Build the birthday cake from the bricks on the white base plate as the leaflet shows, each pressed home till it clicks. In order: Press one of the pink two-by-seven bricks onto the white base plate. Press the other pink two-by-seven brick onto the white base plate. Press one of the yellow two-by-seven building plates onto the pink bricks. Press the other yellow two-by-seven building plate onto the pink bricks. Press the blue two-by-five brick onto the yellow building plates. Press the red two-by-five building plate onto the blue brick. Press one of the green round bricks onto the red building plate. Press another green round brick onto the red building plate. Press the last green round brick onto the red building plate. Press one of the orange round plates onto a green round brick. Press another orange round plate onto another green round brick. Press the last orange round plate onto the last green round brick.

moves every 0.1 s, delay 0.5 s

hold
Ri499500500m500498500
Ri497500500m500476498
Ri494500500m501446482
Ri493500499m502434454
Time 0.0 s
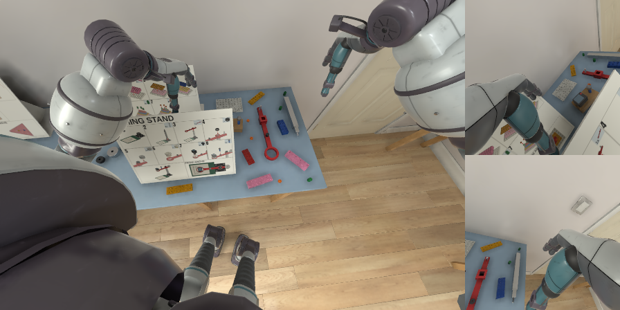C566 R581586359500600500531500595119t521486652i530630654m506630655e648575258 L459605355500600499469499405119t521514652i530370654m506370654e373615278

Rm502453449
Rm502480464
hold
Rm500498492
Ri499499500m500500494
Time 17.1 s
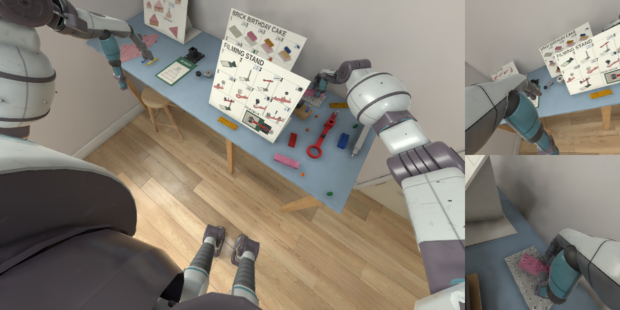C566 R618659419491600501512500599012t524535633i526581635m509554593e625589279 L427582361500600499469499405119t521514652i530370654m506370654e353594272

Ri501496498m500500497
Rt501502498i501496498m500500496
Rt500504499m500500496
Ri500496499m500500496
Rt500505498m500500496
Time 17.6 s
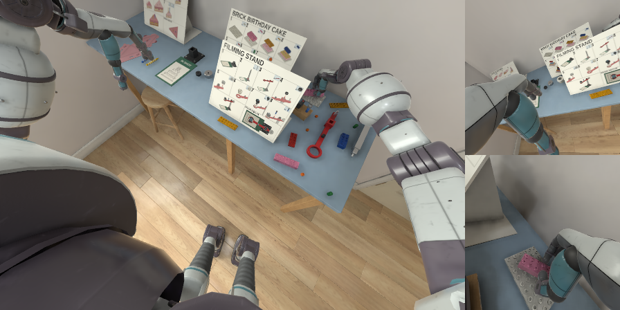C566 R617659419491600501512500599007t524538634i526579636m509554593e625589279 L427582361500600499469499405119t521514652i530370654m506370654e353594273

Rt501506498i501495498m500500496
R500499500t501507498i501494498
R500495500m500501497
R500491500t500508497i501492497
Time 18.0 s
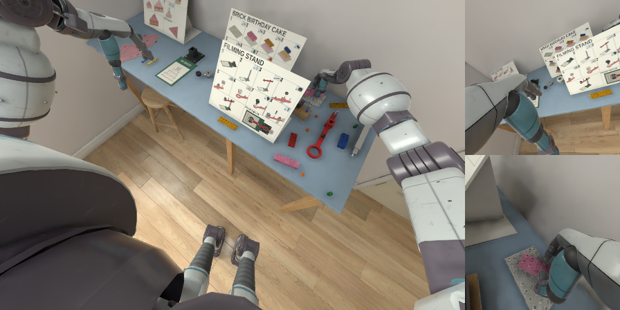C566 R617659419491600501512500599007t524538633i527577635m509554588e625589279 L427582361500600499469499405119t521514652i530370654m506370654e353594272

R500487500500502500500
R501487500500505500500t501509496i502491496m500500498
R501489500500510500500
R500494501500514499500t501510496i502490496m500500497
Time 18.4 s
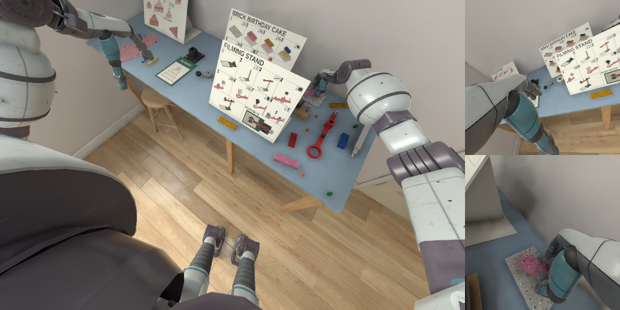C566 R617659419491600501512500599007t524538633i526577635m509554584e625589279 L427582361500600499469499405119t521514652i530370654m506370654e353594272

R500499501500516499500e499501500
R500500501500517500500
R501501500500517500500
R500502500500517500500
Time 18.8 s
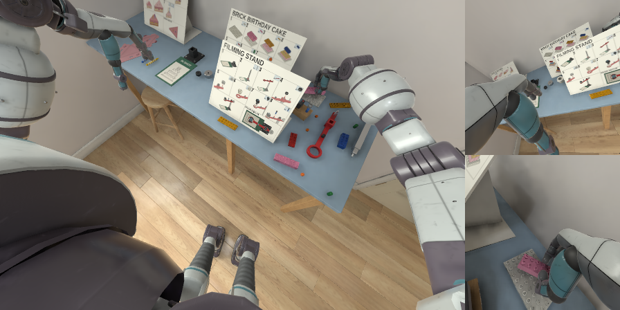C566 R618654419491600501515500599007t524538634i526577636m509555582e626588279 L427582361500600499469499405119t521514652i530370654m506370654e353594273

R500504500500516499500
R500506501500515499500
R499509501500511499500
R500511500500506500500
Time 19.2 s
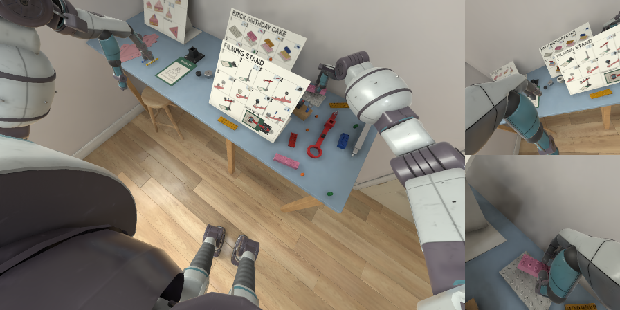C566 R618653419491600503540500592007t524538634i527577636m509555579e625589279 L427582361500600499469499405119t521514652i530370654m506370654e353594272

hold
R500503500500501499500
hold
hold
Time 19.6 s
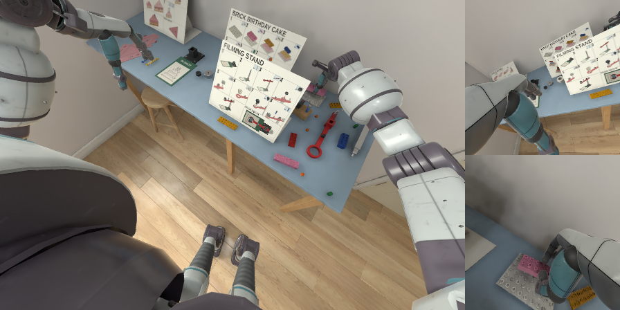C566 R618655420492600505559500581007t524538634i527577636m509555579e622592281 L427582361500600499469499405119t521514652i530370654m506370654e353594273

R500502500500502500500
R500504500501504500500
R500505500
R500503500
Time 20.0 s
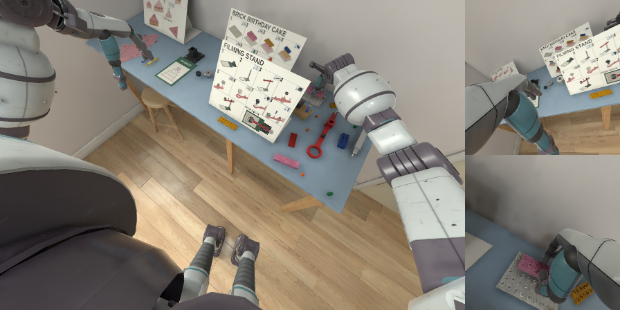C566 R618657420493600506562500578007t524538634i527577636m509555579e621592281 L427582361500600499469499405119t521514652i530370654m506370654e353594272

R500503500
R500504500
hold
R500503500
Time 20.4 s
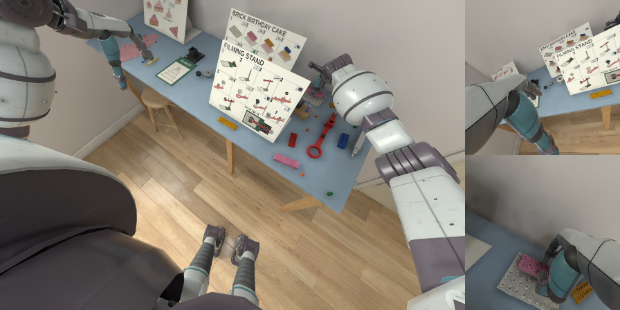C566 R618658420493600507565499576007t524538634i527577636m509555579e620593281 L427582361500600499469499405119t521514652i530370654m506370654e353594272

hold
hold
R500505500
R500507500
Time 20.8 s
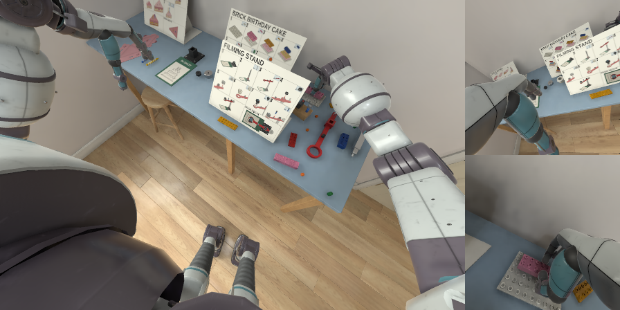C566 R618659420493600507565499576007t524538634i527577636m509555579e619594281 L427582361500600499469499405119t521514652i530370654m506370654e353594273

R500511500
R500516500e497501501
R500521500
R500525499
R500528499
R500529500
R500527500
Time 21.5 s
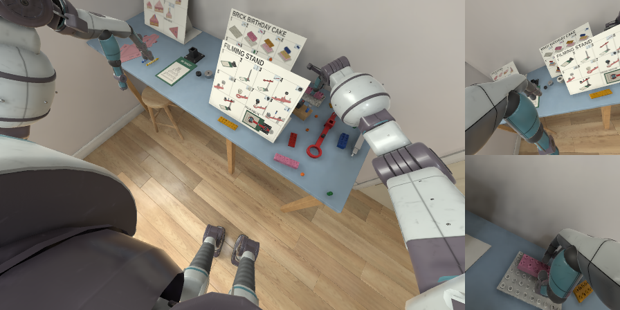C566 R618660421493600507565499576008t524538633i527577635m509555579e619594282 L427582361500600500469500405119t521514652i530370654m506370654e354594273

R501526500
R501520500
R500512500
R500505500
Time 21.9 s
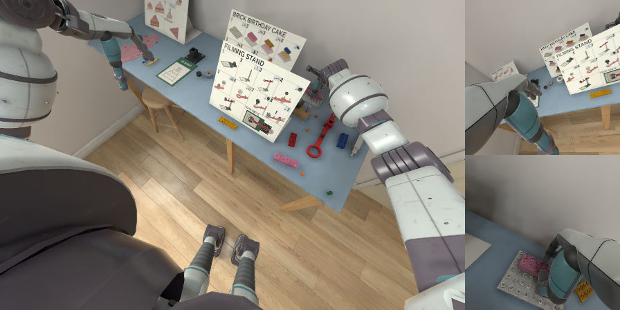C566 R619661422493599508565498576008t524537631i527577634m509555579e619594283 L428582362500600500469500405119t521514652i530370654m506370654e354595274

R500499500499500500500
R500498500
hold
hold
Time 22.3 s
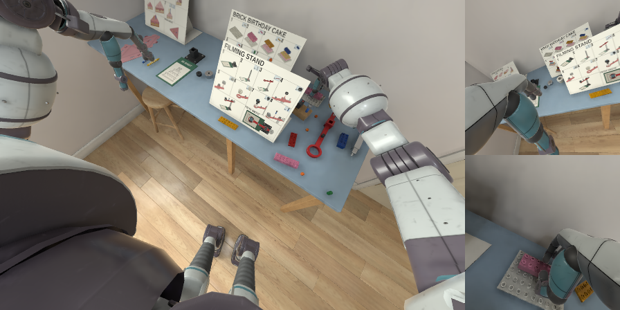C566 R619661421493599508565498576008t524537631i527577634m509555579e619594283 L427582362500600500469500405119t521514652i530370654m506370654e354595274

hold
hold
hold
Rt501508497i501493497
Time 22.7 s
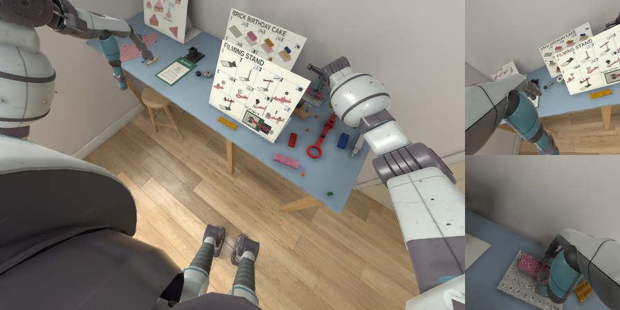C566 R618660420493600507565499576007t524538634i527577636m509555579e619594281 L427582361500600499469499405119t521514652i530370654m506370654e353594272

Rt500503499i500497499
Rt500499500i500501500
hold
Rt500498500i500502500
Rt500497500i499504500m500499503
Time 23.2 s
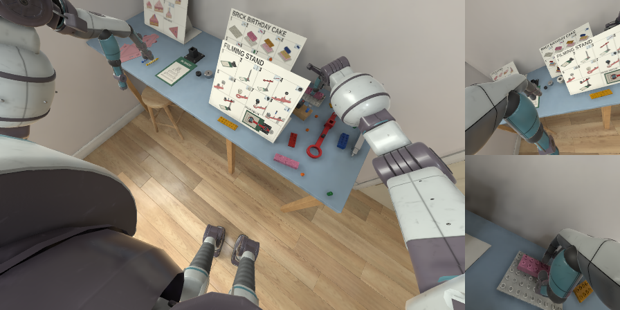C566 R618660420493600507565499576007t524538634i527576636m509555579e619594281 L427582361500600500469499405119t521514652i530370654m506370654e353594273

Rt500498500m500500507
Rm500501509
Rt501501499i500500499m500500508
Rm500499506
R500500500m500499504
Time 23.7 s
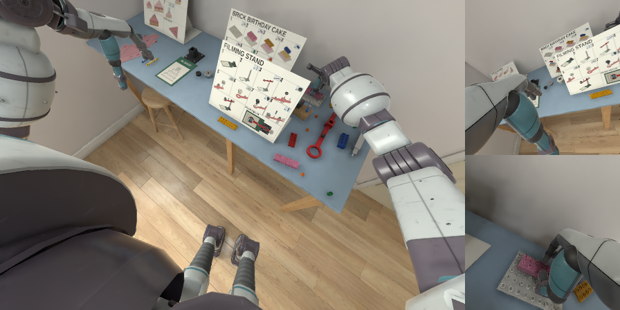C566 R618660420493600507565499576009t523537634i527578636m509555579e619594281 L427582361500600500469499405119t521514652i530370654m506370654e353594273

R500499500m500500503
R500497500
R500494500
R500491499
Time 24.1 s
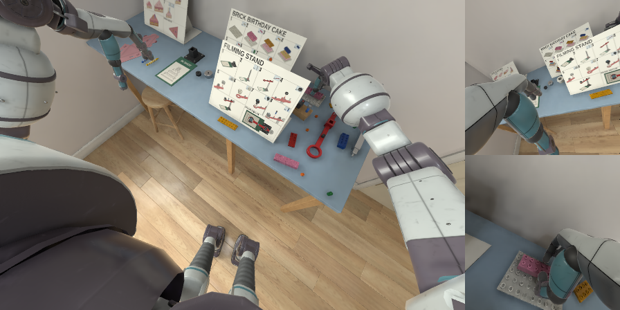C566 R618660420493600507565499576011t524536633i526580635m509555589e619594281 L427582361500600499469499405119t521514652i530370654m506370654e353594273

R499486496
R496480491e514494492
R492473481500499501500
R488469471499498501500
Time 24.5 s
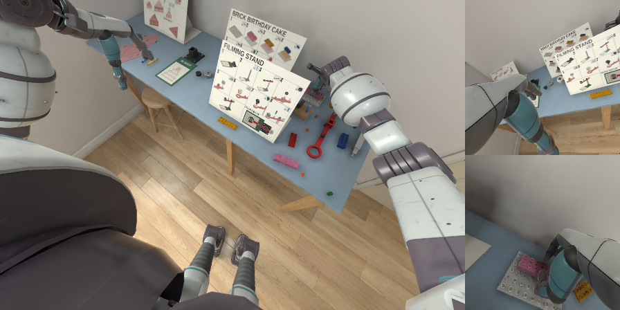C566 R618659420493600507565499576010t524536633i526580635m509554593e619593281 L427582361500600499469499405119t521514652i530370654m506370654e353594272

R485469463499498501500
R483469460499498500500
R482473457499497500500e524496471
R481476456498497501500e523495472
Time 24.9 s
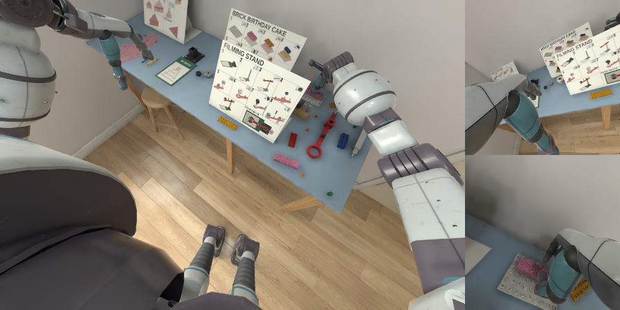C566 R617653418494600507565499576010t524536633i526580635m509554593e622592279 L427582361500600499469499405119t521514652i530370654m506370654e353594272

R479483454498497501500e520498472
R477491452498497501500e516501471
R476498452498497501500e514503471
R475503452498497501500e512503471
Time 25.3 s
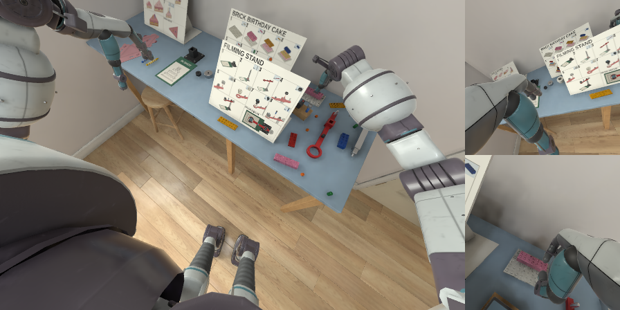C566 R612640404493600507563498577010t524536633i526580635m509554593e633592268 L427582361500600499469499405119t521514652i530370654m506370654e353594273

R474510451498496501500e510506471
R475510452499496501500e509504471
R475514452498496501500e508505472
R475514453499496500500e507505473
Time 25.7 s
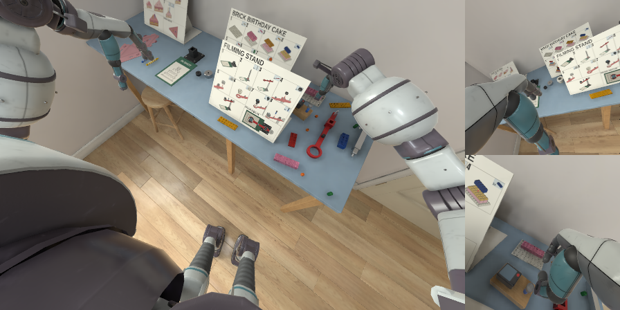C566 R602632383493600507560499580010t524536633i526580635m509554593e643591252 L427582361500600499469500405119t521514652i530370654m506370654e353594272

R476516453499496500500e506505472
R476517453499495500500e505504472
R476518454499495501500e504504472
R476519454499495501500e503504473
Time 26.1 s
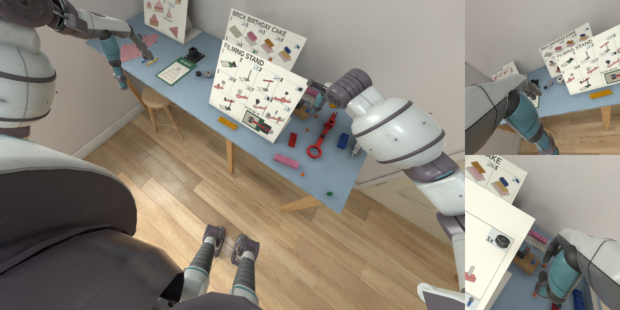C566 R592635363492600506556499583010t524536633i526580635m509554593e647593240 L427582361500600499469499405119t521514652i530370654m506370654e353594272

R476519454499495500500e503504474
R477519455499495500500e502504474
R478520457499496501500e501504476
R481519462499496501500
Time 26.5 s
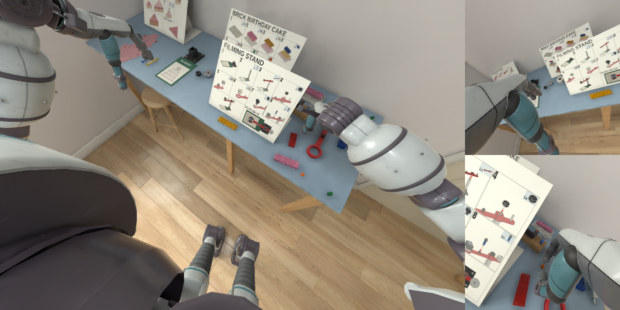C566 R582641343493600505550499586010t524536633i526580635m509554593e649595228 L427582361500600499469499405119t521514652i530370654m506370654e353594272

R486518473
R492516485500498500500
R497511494
hold
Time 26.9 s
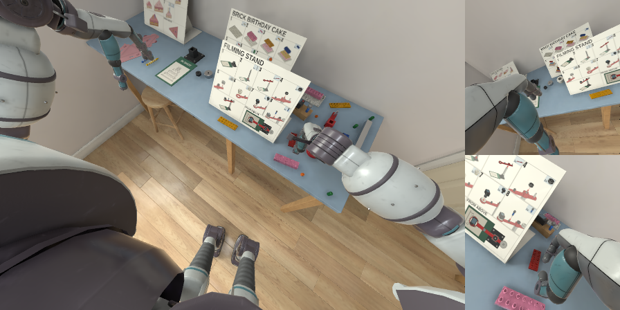C566 R572649324492600504544500590010t524536633i526580635m509554593e650597217 L427582361500600499469499405119t521514652i530370654m506370654e353594272

hold
hold
R502504500
R504508501500501500500
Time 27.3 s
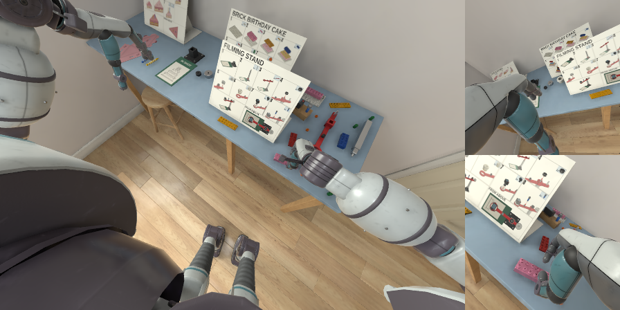C566 R567656314492600504541500591010t524536633i526580635m509554593e649599212 L427582361500600499469499405119t521514652i530370654m506370654e353594273

R503510501
R501508501
R500507500
R500506500
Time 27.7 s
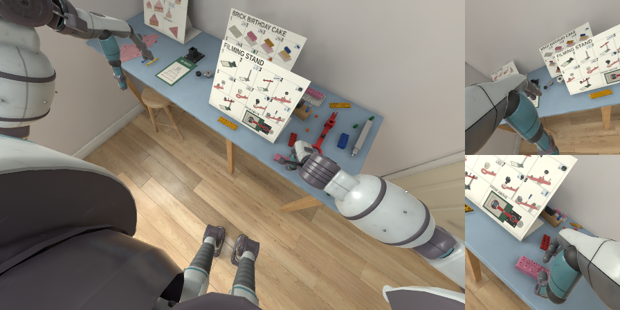C566 R568657314492600504541500591010t524536633i526580635m509554593e649598212 L427582361500600499469499405119t521514652i530370654m506370654e353594272

R500506500
R500505500
R500504500
Rt500499501
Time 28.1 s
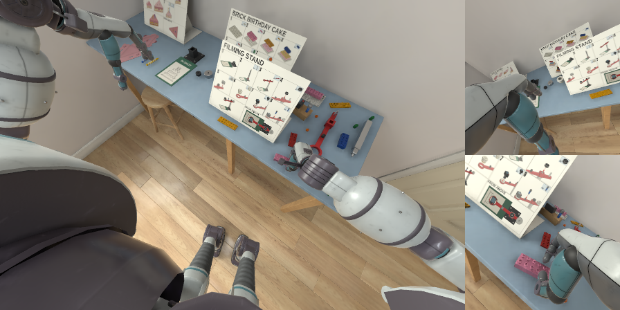C566 R568660315492600504542500591010t524536633i526580635m509554593e649599211 L427582361500600499469499405119t521514652i530370654m506370654e353594272

hold
Rt500499502
R500502500
R501500500
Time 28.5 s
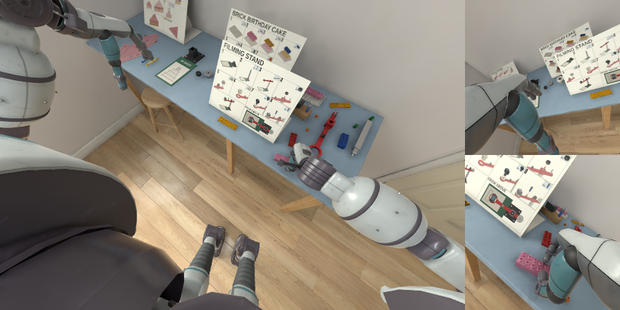C566 R568662315492600504542500591010t524537632i526580635m509554593e648600211 L427582361500600499469499405119t521514652i530370654m506370654e353594273

R501498500t500498502
Rt500498502
hold
hold
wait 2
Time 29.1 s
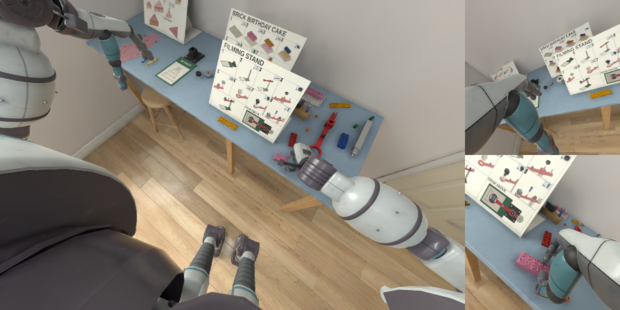C566 R569662315492600504542500591011t524536633i526580635m509554593e649600210 L427582361500600499469499405119t521514652i530370654m506370654e353594272

Rt500502499i500499500
Rt500505499i501495500
hold
Ri501495500
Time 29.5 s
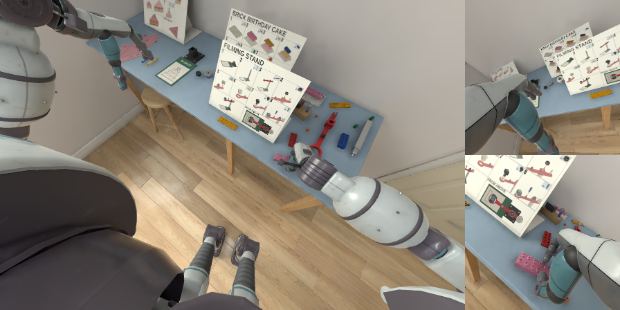C566 R569661315492600504542500591011t524535634i526580635m509554593e649600210 L427582361500600499469499405119t521514652i530370654m506370654e353594273

Rt500497500i499500500
Rt500501498i500497498m500500499
R500500500t500506497i501493497m500499496
Rt501509497i502491497
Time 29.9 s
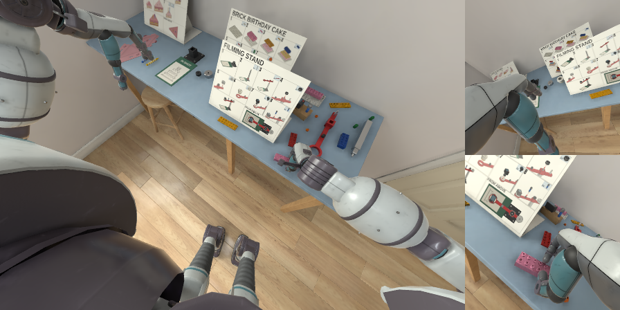C566 R569661315492600504542500591006t524539633i527577635m509554593e648600210 L427582361500600499469499405119t521514652i530370654m506370654e353594272

Rm500500496
Ri502491496m500500496
Rt501509496m500500496
Rt501507498i501493497m500500496
Rt500504498i500495498m500500496
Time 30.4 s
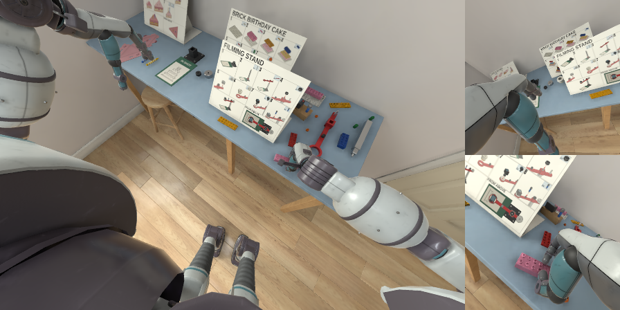C566 R569661315492600504542500591006t524538633i527576635m509554590e649600210 L427582361500600499469499405119t521514652i530370654m506370654e353594272

R500500500m500500496
R500496500m500500497
R501490501m500501497e503494504
R505485505
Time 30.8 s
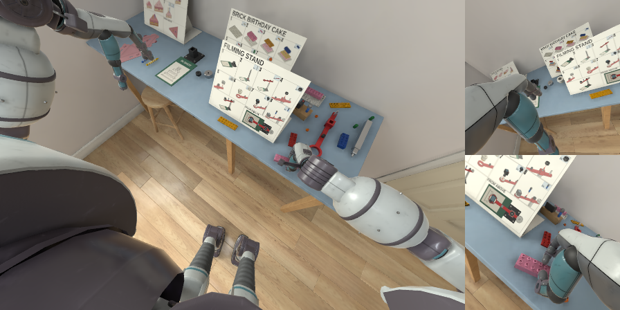C566 R569661315492600504542500591006t524538633i527575636m509554585e649600210 L427582361500600499469499405119t521514652i530370654m506370654e353594272

R511483511500501500500t501505498m500502498
R522485520499502500500
R532487530499503500500i501495497
R538490536500503500500t501506498i501494497e509485510
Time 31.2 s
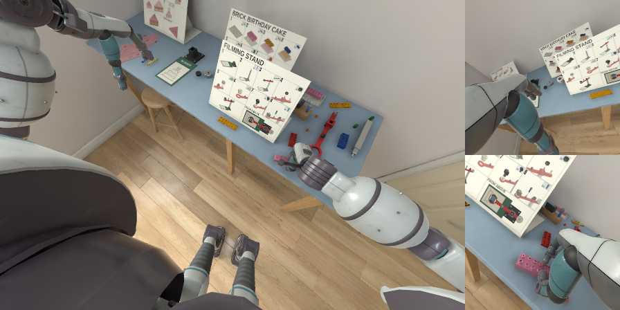C566 R569660315492600504542500591006t524538633i526575636m509554581e649599211 L427582361500600499469499405119t521514652i530370654m506370654e353594272

R539492537500503500500e508486511
R540493538500503500500e506488511
R539493538501503500500t501508497i502493497e503492512
R538493540501503500500t501509496i502492496e501494515
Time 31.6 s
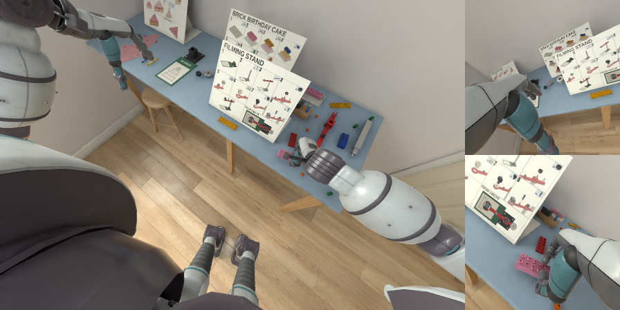C566 R575654321492600504544500590007t524538633i526575636m509556578e652595214 L427582361500600499469499405119t521514652i530370654m506370654e353594273

R536495541500503500500i502491495e499497519
R535495543501504500500e497499522
R533496544501505499500t501510496e495501525
R531496545501505499500e492502528
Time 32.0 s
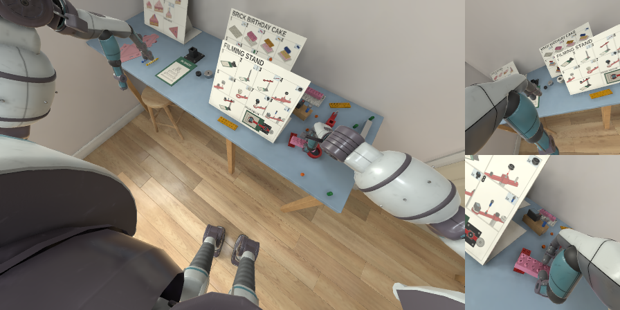C566 R591651336492600503547501588007t524538633i526575636m509556578e654590219 L427582361500600499469499405119t521514652i530370654m506370654e353594272

R530496546501505499500e490502530
R528497547500505500500e488503533
R525498548500505500500e486503536
R519499551501504499500e483503540
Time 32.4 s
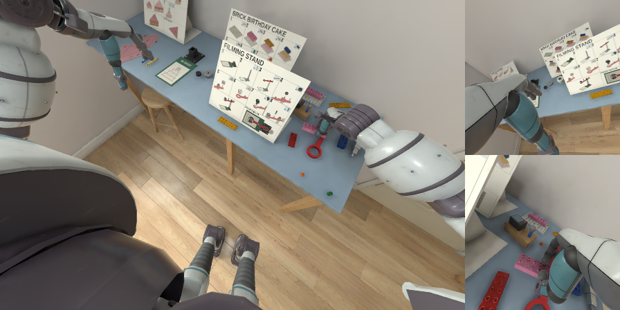C566 R604649351492600504551501586007t524538633i527575636m509556578e654589225 L427582361500600499469499405119t521514652i530370654m506370654e353594272

R510500553501503499500e479503543
R498501553501502499500e474503546
R489502553e471503547
R484505549e470503544
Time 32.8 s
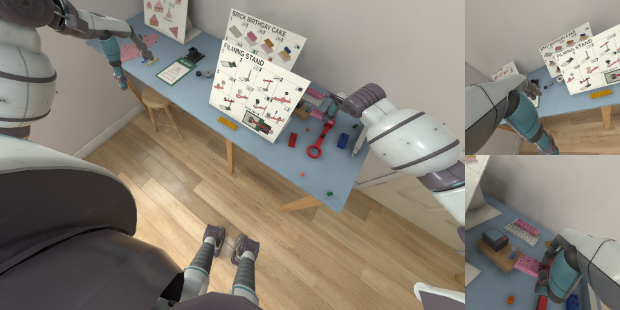C566 R617647371492600504557502582007t524538633i527575636m509556578e650590238 L427582361500600499469499405119t521514652i530370654m506370654e353594273

R482508543501500498500e470503539
R486510531e476502527
R491511518
R497509507
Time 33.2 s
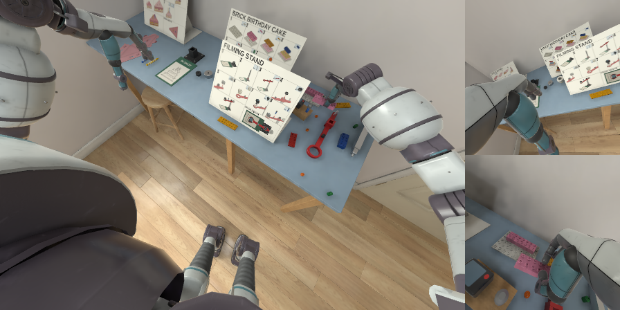C566 R621647395491600504561502580007t524538633i527575636m509556578e638590262 L427582361499600499469499405119t521514652i530370654m506370654e353594273

hold
hold
R499501499501500500500
hold
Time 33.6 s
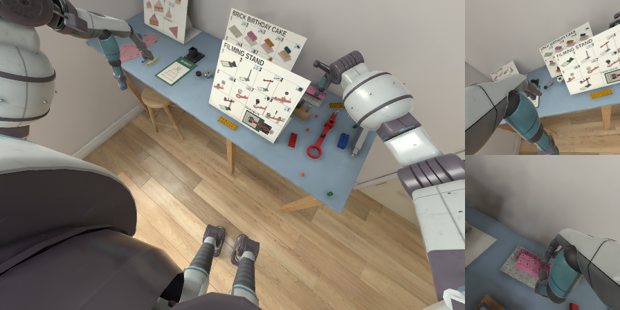C566 R616651411492600504561502580007t524538633i527575636m509556578e628591274 L427582361500600499469499405119t521514652i530370654m506370654e353594272

hold
R499501500501502500500
R499503500501503501500
R499504500501503501500
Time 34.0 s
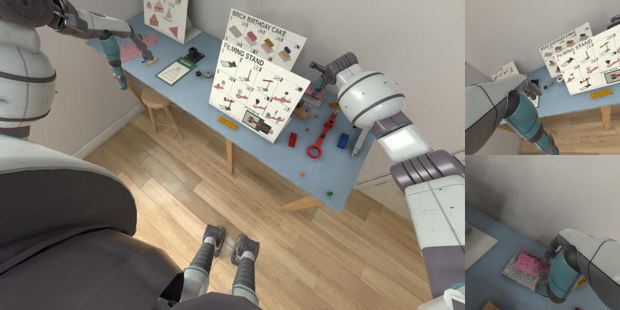C566 R615652412493600505561501580007t524538634i527575636m509556578e627592275 L427582361500600499469499405119t521514652i530370654m506370654e353594273

R500504500501503501500
R499507500
R499510500
R500512500
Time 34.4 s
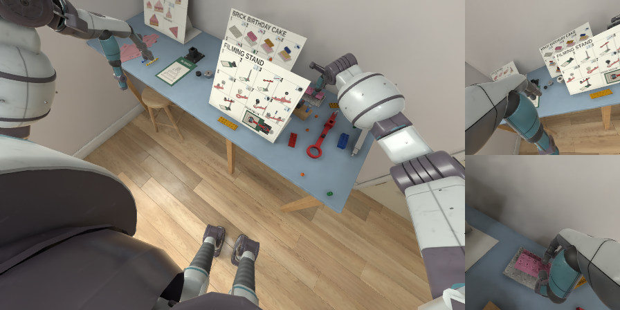C566 R614653412493600506562500578007t524538634i527575636m509556578e627592274 L427582361500600499469499405119t521514652i530370654m506370654e353594272

R500512500
R501510501
R501506501
R501504500
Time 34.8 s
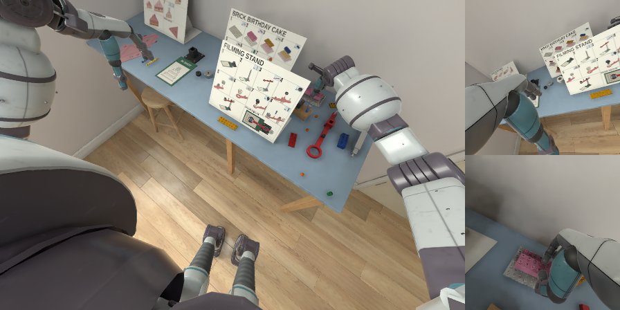C566 R614654412491599507564500576007t524538634i527575636m509556578e626593274 L427582361500600499469499405119t521514652i530370654m506370654e353594272

hold
hold
R501501500
R501499500
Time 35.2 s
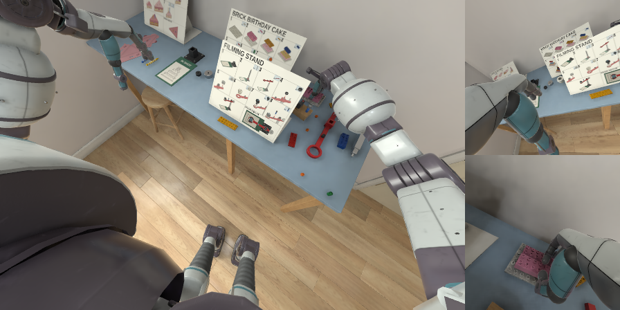C566 R614659413491599508564500577007t524538633i527575635m509556578e625595274 L427582361500600499469499405119t521514652i530370654m506370654e353594273

hold
hold
R501501500
R500502500
R500503500
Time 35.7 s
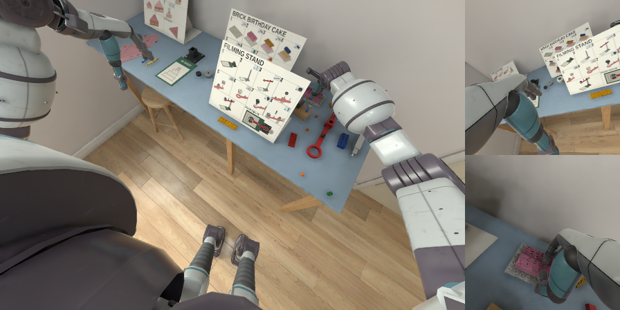C566 R615659413491599508564500577007t524538633i527575635m509556578e625595274 L427582361500600499469499405119t521514652i530370654m506370654e353594273

hold
hold
R500500500
R500499500
